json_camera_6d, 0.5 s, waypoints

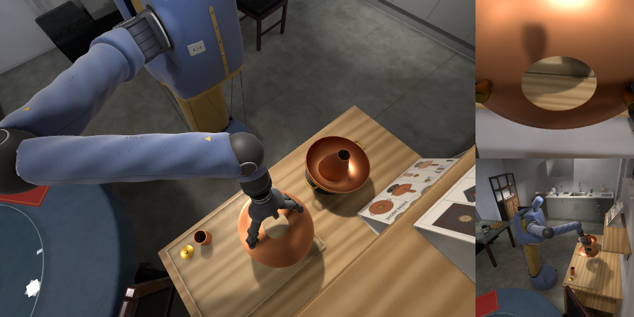R 120 216 697, 31 65 69, 79 -58 19, 152, tips 0 -96 173, 15 95 175, -15 98 173. Base. Camera 978, -8 -41 -91
{"arm": {"position": [0.120, 0.216, 0.697], "rotation": [-0.525, -0.486, 0.698, 0.791, -0.582, 0.189], "gripper": 0.152, "thumb": [0.000, -0.096, 0.173], "index": [0.015, 0.095, 0.175], "middle": [-0.015, 0.098, 0.173]}, "base": [0.000, 0.000, 0.000]}

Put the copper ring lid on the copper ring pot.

{"arm": {"position": [0.207, 0.123, 0.692], "rotation": [-0.526, -0.496, 0.690, 0.790, -0.586, 0.181], "gripper": 0.152, "thumb": [0.000, -0.078, 0.180], "index": [0.015, 0.081, 0.180], "middle": [-0.015, 0.080, 0.180]}, "base": [0.000, 0.000, 0.000]}
